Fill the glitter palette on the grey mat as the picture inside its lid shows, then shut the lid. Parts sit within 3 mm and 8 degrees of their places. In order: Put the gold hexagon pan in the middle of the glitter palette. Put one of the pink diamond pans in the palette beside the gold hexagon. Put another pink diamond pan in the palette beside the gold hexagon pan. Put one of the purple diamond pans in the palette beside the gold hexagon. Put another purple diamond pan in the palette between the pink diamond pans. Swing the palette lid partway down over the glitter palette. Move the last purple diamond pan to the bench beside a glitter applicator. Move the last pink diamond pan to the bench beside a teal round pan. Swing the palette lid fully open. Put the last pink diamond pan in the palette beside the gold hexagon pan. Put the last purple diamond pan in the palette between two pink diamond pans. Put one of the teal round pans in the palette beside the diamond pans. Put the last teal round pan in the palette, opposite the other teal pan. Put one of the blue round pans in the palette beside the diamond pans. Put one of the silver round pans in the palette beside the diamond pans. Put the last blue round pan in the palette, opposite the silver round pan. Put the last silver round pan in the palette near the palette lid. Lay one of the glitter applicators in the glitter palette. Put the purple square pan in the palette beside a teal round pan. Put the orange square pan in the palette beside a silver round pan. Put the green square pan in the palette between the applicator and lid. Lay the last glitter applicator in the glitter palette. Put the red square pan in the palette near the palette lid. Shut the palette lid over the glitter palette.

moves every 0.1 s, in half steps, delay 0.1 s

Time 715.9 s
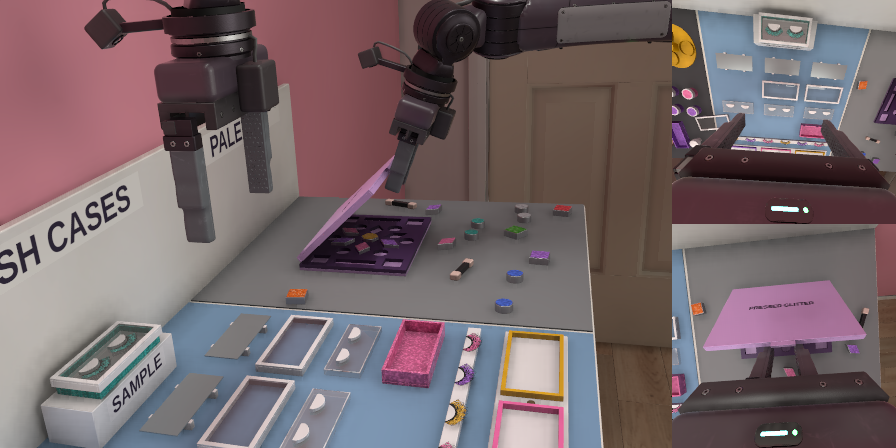C520 R514576488468594510528500596029e621524477 L474550391500600500528500596110e499452328

R457458514
R448458517
R442466518
R438472518
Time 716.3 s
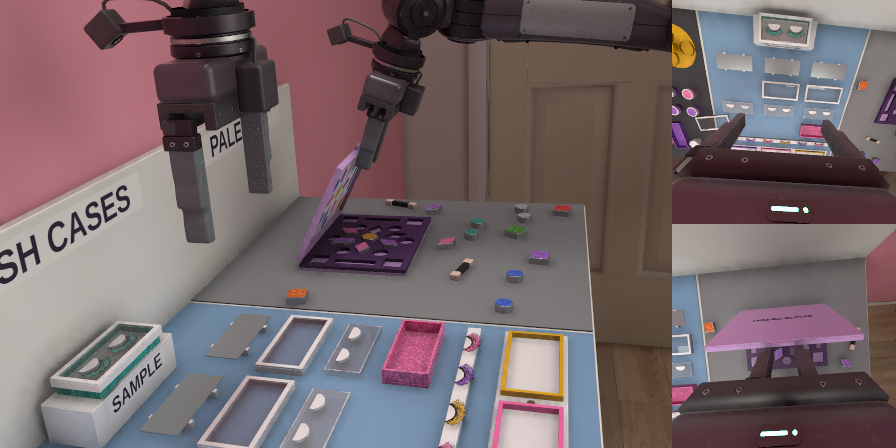C520 R503568491468594510528500596029e609527471 L474550391500600500529500596110e499452328

R436480521
R436486521
R438496518
R442502518
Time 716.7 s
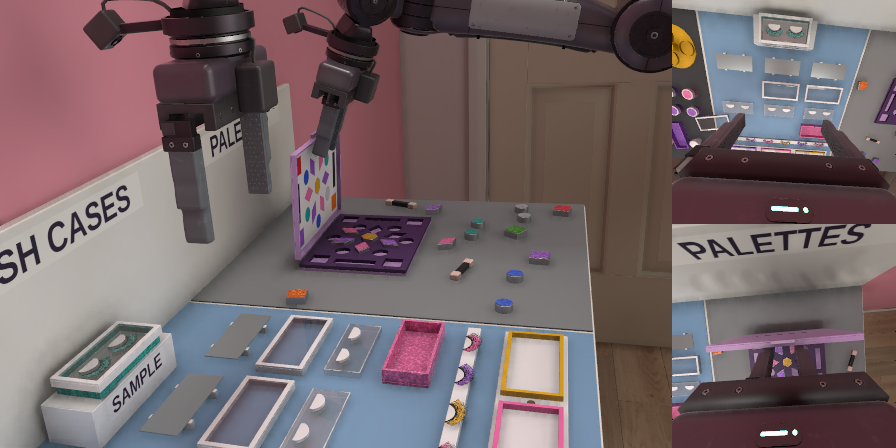C520 R489565495468594510528500596029e594528472 L474550391500600500529500596110e499452328

R454506516
R467506512
R485504506
hold
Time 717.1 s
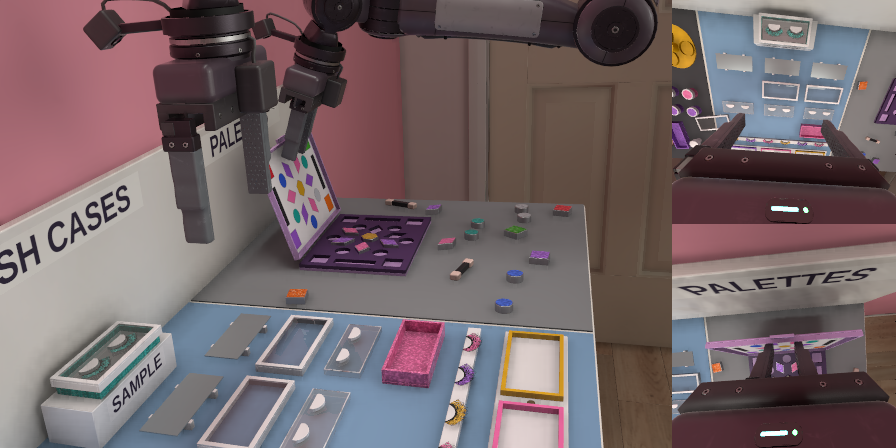C520 R479566498468594510528500596029e584525477 L474550391500600500529500596110e499452328

hold
hold
hold
R522510495500496498500
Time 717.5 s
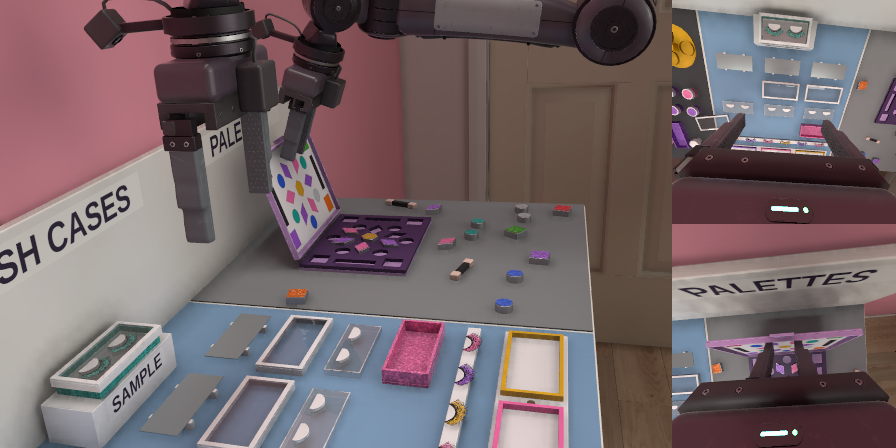C520 R479566498468594510528500596029e584525477 L474550391500600500528500596110e499452328

R547522488499492492500
R578538478498488488500
R601550472498484484500
R613556471498482482500
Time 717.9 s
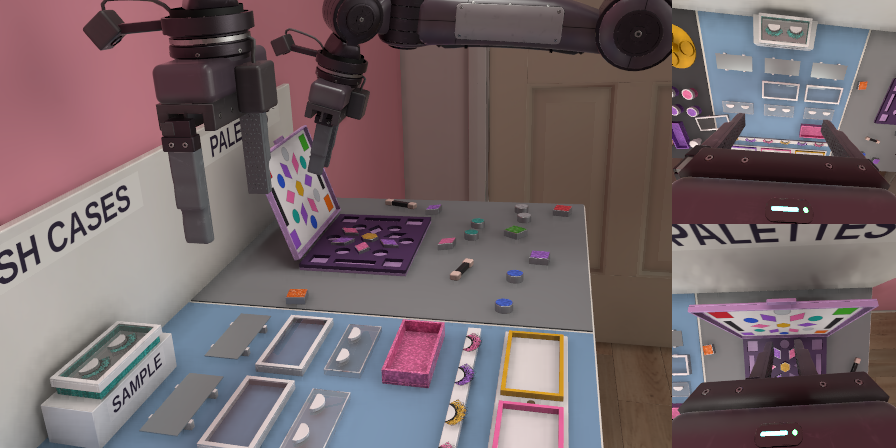C520 R491573495474596507521499598029e590527474 L474550391500600500529500596110e499452328

R613556471498482482500
R611558471498482482500
R607556472497482480500
R598550475497482480500
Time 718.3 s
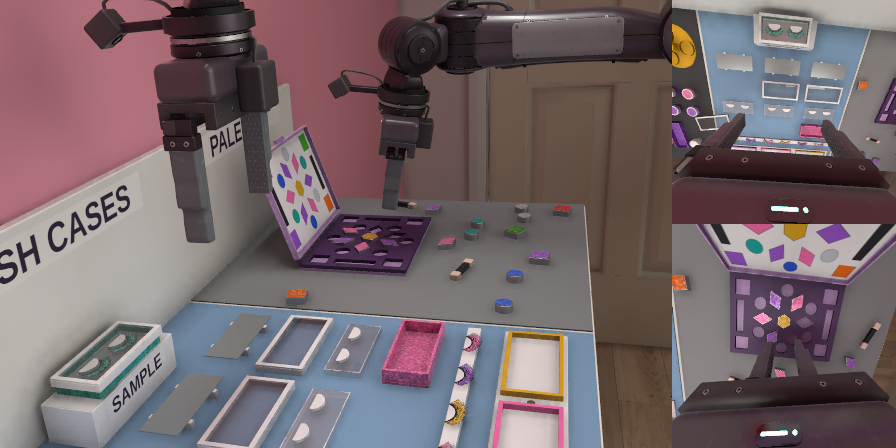C520 R515585488486599503507498600029e606528468 L474550391500600500528500596110e499452328

R584542479498482482500e534494499
R558528484498484486500e514498500
R533516492498490488500
R516506496499494492500
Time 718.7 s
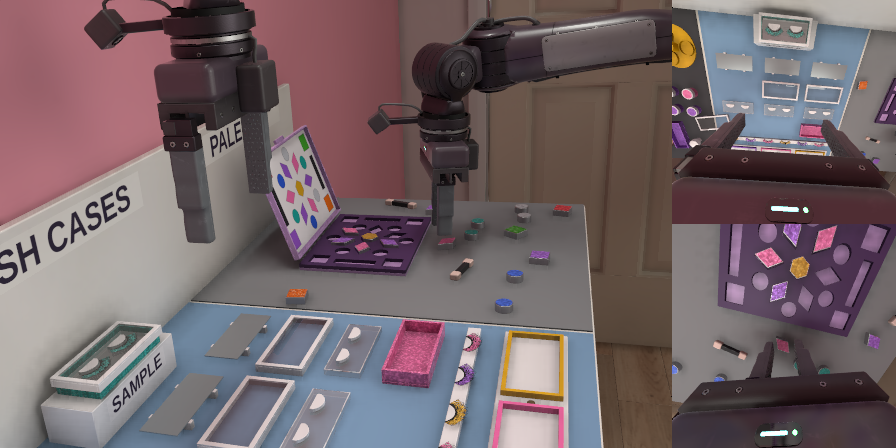C520 R531593484498600500495500600029e615527467 L475550391500600500528500596110e499452328

hold
hold
hold
R502508502
